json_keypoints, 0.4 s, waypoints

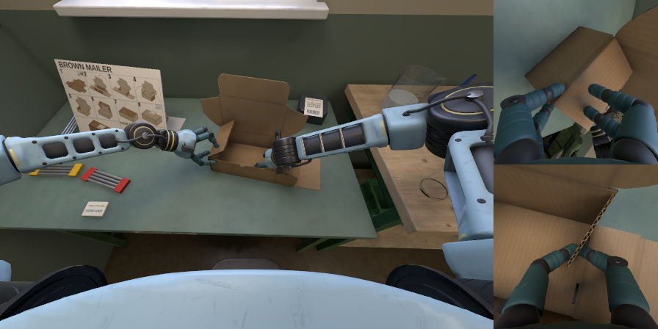R 499 -102 20, 47 0 -88, 3 -100 1, 0, tips 22 -3 130, 19 9 131, -19 68 128, -19 -67 125. L 494 117 103, 31 -70 -64, 59 -39 71, 30, tips 19 24 121, 19 -22 123, -19 -42 136, -19 19 122. Base. Head 0 57. Camera 120 2 584, 54 0 -84, 0 -100 0
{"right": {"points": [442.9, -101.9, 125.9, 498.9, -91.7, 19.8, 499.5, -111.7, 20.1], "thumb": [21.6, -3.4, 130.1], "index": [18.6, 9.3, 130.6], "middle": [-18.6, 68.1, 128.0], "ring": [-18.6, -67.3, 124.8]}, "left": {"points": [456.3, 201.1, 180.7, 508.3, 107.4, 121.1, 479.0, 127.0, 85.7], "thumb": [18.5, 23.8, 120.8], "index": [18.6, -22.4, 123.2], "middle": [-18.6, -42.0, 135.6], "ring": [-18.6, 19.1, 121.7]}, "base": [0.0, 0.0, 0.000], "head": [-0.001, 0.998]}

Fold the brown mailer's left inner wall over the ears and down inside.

{"right": {"points": [441.6, -105.3, 112.6, 498.2, -92.5, 7.1, 499.1, -112.5, 7.0], "thumb": [18.5, 20.0, 114.5], "index": [18.6, -30.1, 99.8], "middle": [-18.6, 64.5, 130.0], "ring": [-18.6, -65.6, 124.9]}, "left": {"points": [451.9, 193.0, 179.9, 510.8, 94.6, 127.4, 470.6, 130.6, 71.9], "thumb": [18.5, 36.6, 119.1], "index": [18.6, -37.7, 119.2], "middle": [-18.6, -37.9, 111.3], "ring": [-18.6, 40.5, 119.1]}, "head": [0.000, 0.998]}
